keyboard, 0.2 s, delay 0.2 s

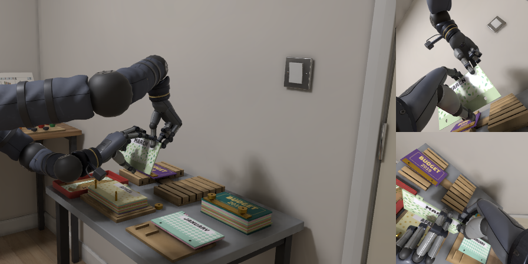R -111 292 1160, -30 92 -24, 70 39 60, 0, tips 15 40 124, 23 53 125, 6 53 125, -10 43 56, -22 42 51. L -161 325 1182, 63 43 65, -31 90 -29, 93, tips 15 8 124, 24 -100 125, 6 -100 125, -9 -40 60, -21 -39 54. Base. Camera 482, 1 21 98, 100 -4 0

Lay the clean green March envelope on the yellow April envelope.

L> z3 thumb 0 1 -1 index 0 -2 -1 middle 0 -2 0 ring 0 0 1 little 0 0 1
